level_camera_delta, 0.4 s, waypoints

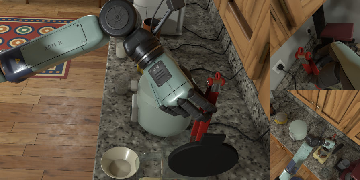R 164 410 457, 74 67 8, 11 0 -99, 19, tips 15 28 125, 24 62 126, 7 63 126, -10 42 60, -22 40 54. Camera 877, 4 64 77, 100 -6 0

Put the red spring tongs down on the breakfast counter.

R491466499501500495481t505536484i497482493m499483492r500501499l501501500
